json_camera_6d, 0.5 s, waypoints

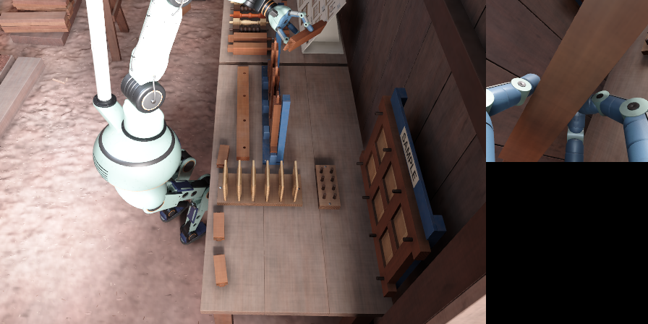R 216 -437 1492, 73 66 -17, -34 58 74, 32, tips 0 -38 146, 6 15 140, -7 15 140. Base. Camera 1289, 0 -59 -81
{"arm": {"position": [0.216, -0.437, 1.492], "rotation": [-0.590, 0.481, -0.648, -0.345, 0.575, 0.742], "gripper": 0.032, "thumb": [0.000, -0.038, 0.146], "index": [0.006, 0.015, 0.140], "middle": [-0.007, 0.015, 0.140]}, "base": [0.000, 0.000, 0.000]}

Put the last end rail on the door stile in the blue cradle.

{"arm": {"position": [0.183, -0.468, 1.500], "rotation": [-0.381, 0.316, -0.869, -0.381, 0.803, 0.459], "gripper": 0.017, "thumb": [0.000, -0.002, 0.131], "index": [-0.004, -0.010, 0.127], "middle": [0.003, -0.009, 0.127]}, "base": [0.000, 0.000, 0.000]}
